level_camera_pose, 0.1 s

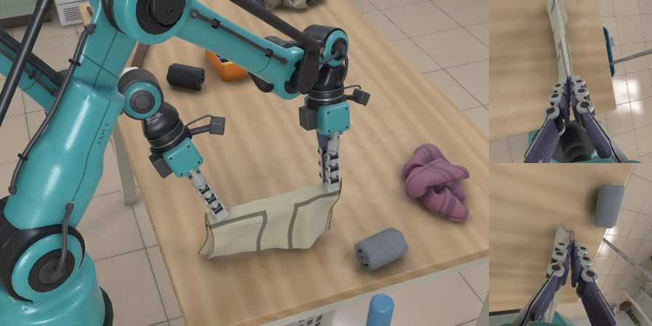R 150 806 893, 9 96 -26, 34 -28 -90, 2. L -55 804 819, 45 89 -10, 34 -27 -90, 2. Camera 937, -1 65 76, 100 1 0
R538702473509596474534472410002 L486701455545589490534473410002

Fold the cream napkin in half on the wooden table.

R539697471513592462532460414005 L487696453549585479532460414005
